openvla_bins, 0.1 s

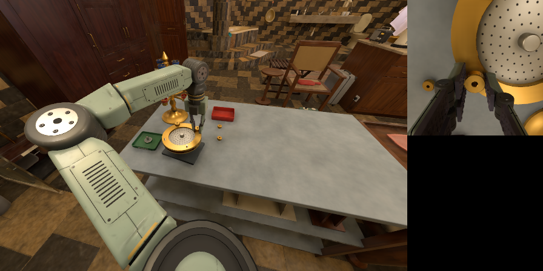R -28 -38 621, 0 72 70, -97 -16 17, 23. Base. Head -3 44. Camera 524, 0 -72 -69

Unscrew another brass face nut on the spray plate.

128 128 128 128 95 96 0 128 128 128 128 128
